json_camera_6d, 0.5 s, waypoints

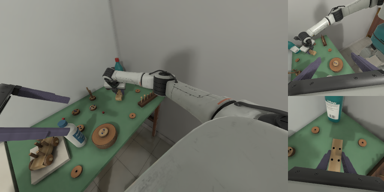R -191 -24 761, -3 35 94, 100 3 2, 43. L -259 58 312, 64 25 73, 48 61 -63, 128. Base. Head -38 42. Camera 1264, 0 -74 -67
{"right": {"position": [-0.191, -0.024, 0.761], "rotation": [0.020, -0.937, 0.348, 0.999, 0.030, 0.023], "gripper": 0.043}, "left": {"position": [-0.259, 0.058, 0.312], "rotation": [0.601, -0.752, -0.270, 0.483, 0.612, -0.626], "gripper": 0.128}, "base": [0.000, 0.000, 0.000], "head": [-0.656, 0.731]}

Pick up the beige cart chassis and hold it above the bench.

{"right": {"position": [-0.191, -0.035, 0.726], "rotation": [0.063, -0.897, 0.438, 0.942, 0.199, 0.272], "gripper": 0.033}, "left": {"position": [-0.258, 0.058, 0.312], "rotation": [0.602, -0.752, -0.270, 0.483, 0.612, -0.626], "gripper": 0.128}, "base": [0.000, 0.000, 0.000], "head": [-0.656, 0.731]}
